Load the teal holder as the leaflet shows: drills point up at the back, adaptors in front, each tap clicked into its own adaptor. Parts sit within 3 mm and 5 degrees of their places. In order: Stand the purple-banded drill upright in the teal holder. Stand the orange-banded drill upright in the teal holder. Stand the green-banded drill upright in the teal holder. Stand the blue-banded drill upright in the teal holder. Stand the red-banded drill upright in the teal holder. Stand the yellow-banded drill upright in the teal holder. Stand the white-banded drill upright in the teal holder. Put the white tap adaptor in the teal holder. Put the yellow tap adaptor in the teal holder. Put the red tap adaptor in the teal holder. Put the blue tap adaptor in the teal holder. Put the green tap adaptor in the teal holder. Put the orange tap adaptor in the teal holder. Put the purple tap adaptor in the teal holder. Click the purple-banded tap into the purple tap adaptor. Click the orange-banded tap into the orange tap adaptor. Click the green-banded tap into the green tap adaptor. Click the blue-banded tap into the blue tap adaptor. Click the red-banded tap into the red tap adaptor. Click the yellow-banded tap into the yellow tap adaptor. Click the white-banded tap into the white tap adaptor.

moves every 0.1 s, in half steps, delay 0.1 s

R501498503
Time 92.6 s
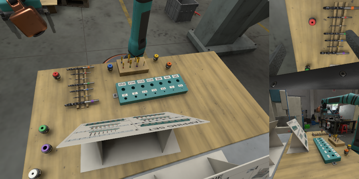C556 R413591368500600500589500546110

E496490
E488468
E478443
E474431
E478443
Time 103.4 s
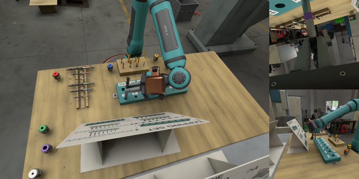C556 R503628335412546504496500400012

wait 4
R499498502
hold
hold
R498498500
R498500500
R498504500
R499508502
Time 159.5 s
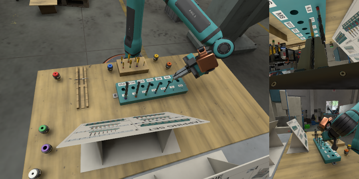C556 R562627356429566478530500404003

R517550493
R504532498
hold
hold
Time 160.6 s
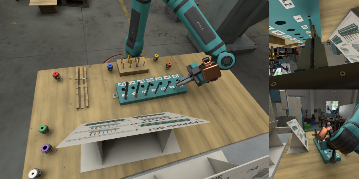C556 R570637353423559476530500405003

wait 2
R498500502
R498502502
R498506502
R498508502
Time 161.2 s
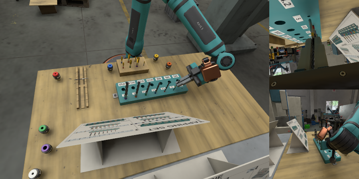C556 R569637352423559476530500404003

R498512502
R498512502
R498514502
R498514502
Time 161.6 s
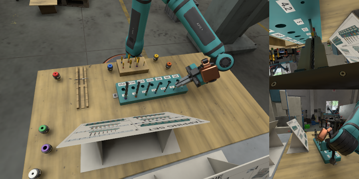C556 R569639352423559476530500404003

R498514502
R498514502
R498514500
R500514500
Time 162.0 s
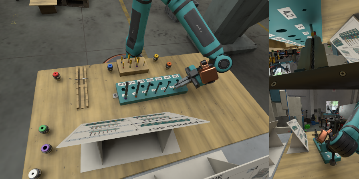C556 R569641353423559476530500405003

R500514500
R498512502
R498508502
R498504502
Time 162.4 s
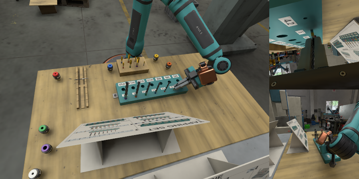C556 R569643352423559476530500404003

hold
hold
R498500502500500500512
hold
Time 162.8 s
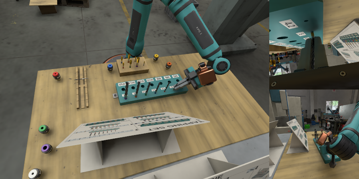C556 R569644353423559476530500404003

hold
hold
R502494502
R518482505
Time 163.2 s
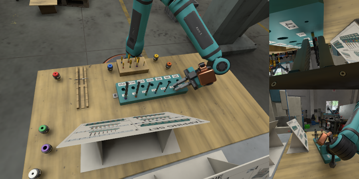C556 R569644353423559476530500404015

R529464510
R529432510
R515406509500500498500
R485388513501500492500
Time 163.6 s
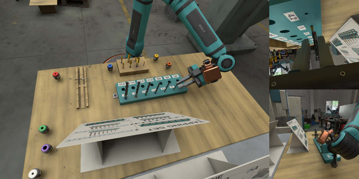C556 R573638354423559476530500405015

R454388520503500484500
R415412531506502474500
R388444539511502467500
R370476544511502461500
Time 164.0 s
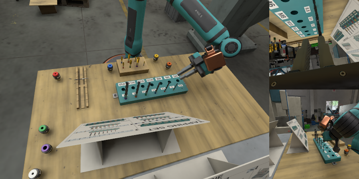C556 R566623357428566478529500404015

R363498548513502459500
R362512548512500456500
R365518547511500458500
R374520542510500460500
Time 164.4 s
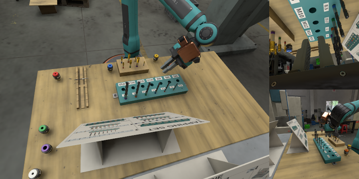C556 R545623363444581484528500404015

R383520537509502464500
R393520531508502466500
R400518524507500469500
R406518522507500471500
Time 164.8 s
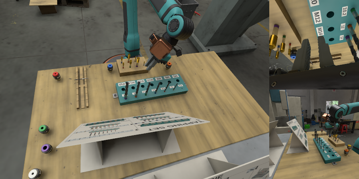C556 R527626369462592489528500404015

R407516517508500472500
R409516512507500472500
R409514508508502473500
R410514508507502475500
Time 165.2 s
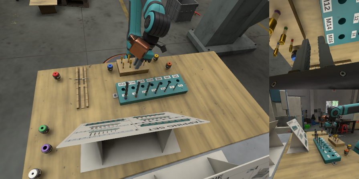C556 R513629371477597493528500404015

R409514504507502475500
R409514502507500474500
R406516499509500473500
R401516495509500471500
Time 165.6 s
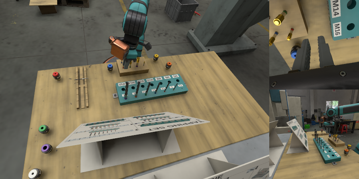C556 R499631372491600497527500404015

R395516492508502471500
R387518488510502467500
R377518483510502465500
R367520478511500462500
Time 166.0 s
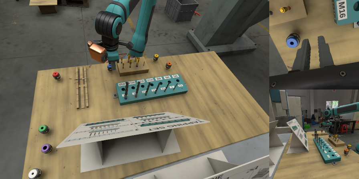C556 R484634371508600502526500403015

R360520476511500459500
R358522474513500460500
R359524477512502459500
R365526477513502461500
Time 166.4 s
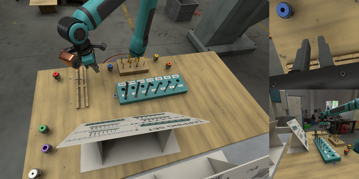C556 R463637367529596507526499403015

R373528477510502463500
R399536482508500471500
R436544489504500481500
R470542498
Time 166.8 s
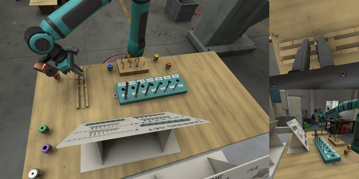C556 R445642363546588512525500403015

R492528502
hold
R499504502
hold
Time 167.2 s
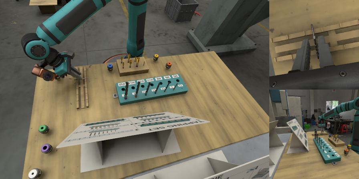C556 R443646363549587512525500403015

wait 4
R502498504
hold
hold
R503512502
R503526502
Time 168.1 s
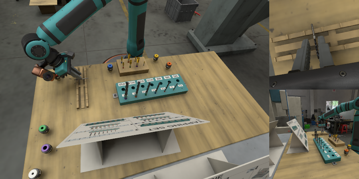C556 R443647363548587512525500403015

R503536502
R502534504
R501524503
R501512503
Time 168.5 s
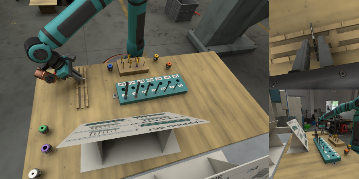C556 R443651363549587512525500403015

hold
R501500503500500500484
hold
hold
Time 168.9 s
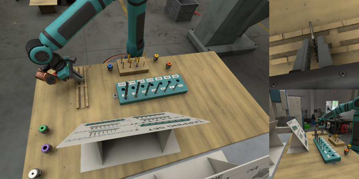C556 R443653363549587512525500403003

hold
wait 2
R501478503
R505456503499500502500
R526434508497500508500
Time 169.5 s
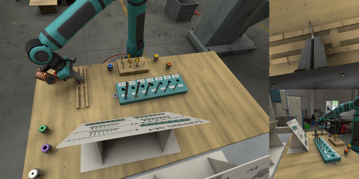C556 R443652363549587512525500403003

R552426513496498517500
R586432519494498527500
R611446526492496533500
R627460528488496539500
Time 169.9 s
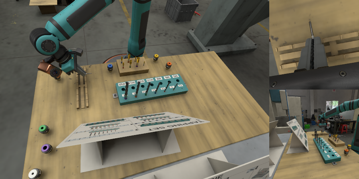C556 R449643364542590511525500403003

R635472532487496541500
R637480530486496541500
R637484530486496542500
R629486526486498539500
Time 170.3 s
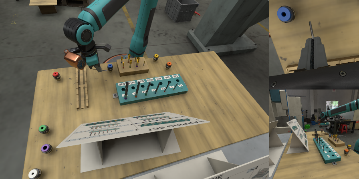C556 R471638369519598506528501404003

R619488523487498536500
R610490518488498532500
R602490514489496530500
R596490509490496528500
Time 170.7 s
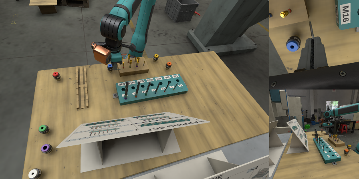C556 R490636372499600500529500404003

R590490508491498527500
R588490504489498525500
R587490501489498525500
R586492498491498524500
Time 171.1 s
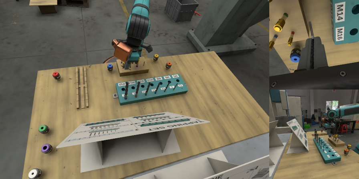C556 R504635373483598495531500405003

R587492497491498524500
R587490495491498524500
R587490492492498525500
R590490489491498526500
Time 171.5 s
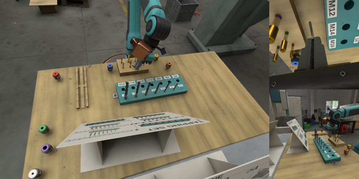C556 R517633373470595490532500405003

R595490485490498528500
R599488483489496529500
R609486478490496531500
R617484472489496534500
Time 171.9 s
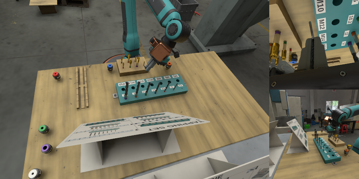C556 R531632371456589484533499406003

R626484467488498538500
R635484462487498540500
R639486460486498541500
R642486459484496543500
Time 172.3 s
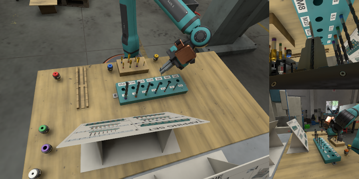C556 R550629366440577477535500406003

R639488460484496543500
R636492460485496540500
R620512465487498536500
R600536471489498529500
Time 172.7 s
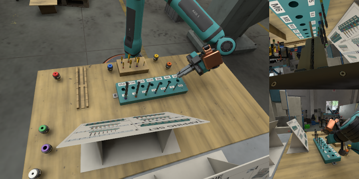C556 R571628359426560470537500407003

R566554481492498521500
R536558490
R513546496
R502528498
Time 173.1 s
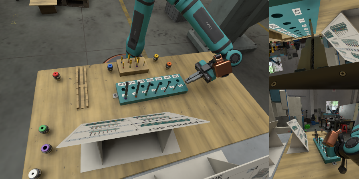C556 R582635356420550467538500407003

hold
hold
hold
hold
hold
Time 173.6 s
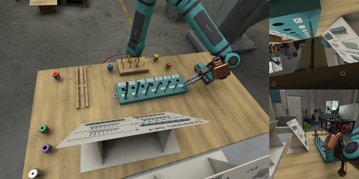C556 R582638356420550467538500408003

hold
hold
R496498499
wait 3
R498498502
R498500502
R497502504
R497506504
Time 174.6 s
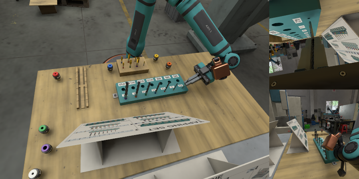C556 R582638356420550467538500408003

R498510502
R498512502
R498514500
R498514502
